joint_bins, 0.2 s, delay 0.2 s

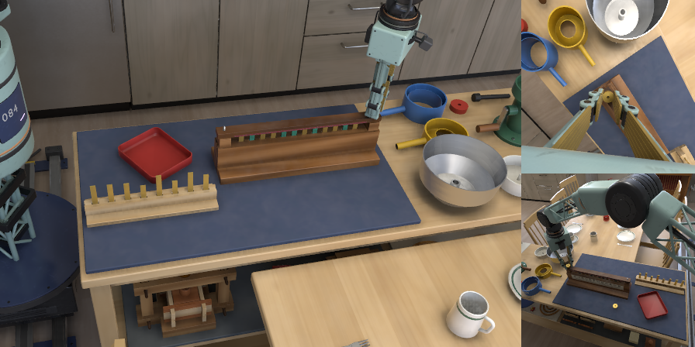R joints -12 60 57 0 63 -156, 1033 221 164, 0 0 -100, -20 -98 0, 25. Torso joints 166. Base. Camera 1019 -1042 1081, -14 70 -69, 96 27 8

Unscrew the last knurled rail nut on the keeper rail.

128 128 128 128 128 127 0 128 128 128 128
